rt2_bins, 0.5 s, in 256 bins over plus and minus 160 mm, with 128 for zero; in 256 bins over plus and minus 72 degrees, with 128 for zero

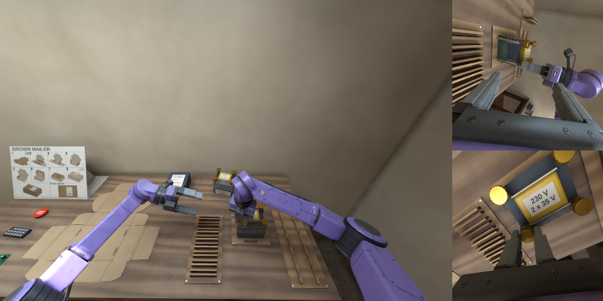R 493 -136 969, -1 0 -100, -50 -86 0, 24. L 551 40 1037, -16 -93 -35, -6 -34 94, 94. Base. Camera 137 -15 1565, 82 -13 -56, -16 -99 0

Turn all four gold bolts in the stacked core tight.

0 128 127 129 128 128 128 255 128 128 128 128 128 128 0 128 128 128
